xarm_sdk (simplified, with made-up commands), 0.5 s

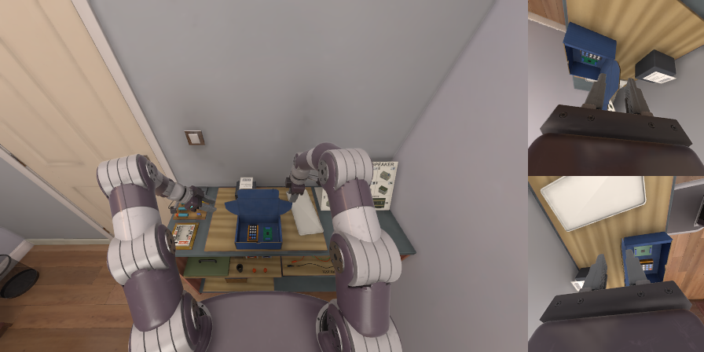R 541 -127 235, 9 7 -99, -100 -2 -9, 36. L 503 238 210, 20 -60 -77, 96 27 4, 36. Base. Camera 26 1 865, 72 0 -70, 0 -100 0
right.set_servo_cartesian([541.1, -126.5, 235.1, -174.7, 3.9, -88.7])
right.set_gripper_position(321)
left.set_servo_cartesian([503.4, 237.9, 210.2, 177.4, 39.3, 103.9])
left.set_gripper_position(326)
base.move(0.0, 0.0, 0.0)

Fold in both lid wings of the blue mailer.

right.set_servo_cartesian([541.1, -126.6, 235.2, -174.6, 3.8, -89.0])
left.set_servo_cartesian([535.5, 222.6, 205.5, 180.6, 45.4, 91.8])
